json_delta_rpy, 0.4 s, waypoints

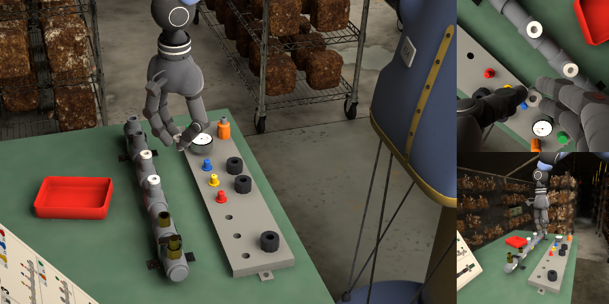R 650 -10 126, 1 -1 -100, 69 -73 1, 11, tips 0 -18 176, 15 13 177, -15 18 178. Camera 832 1075 862, -21 -79 -58, -97 25 1

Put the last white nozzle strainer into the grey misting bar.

{"arm": {"position": {"x": 45.7, "y": -81.9, "z": 3.9}, "rotation": {"roll": 0.0, "pitch": 0.0, "yaw": -0.6}, "grip": 0.00, "thumb": {"thumb_x": 0.0, "thumb_y": 3.2, "thumb_z": -0.9}, "index": {"index_x": 0.0, "index_y": 0.4, "index_z": 0.1}, "middle": {"middle_x": 0.0, "middle_y": -5.8, "middle_z": -1.8}}}
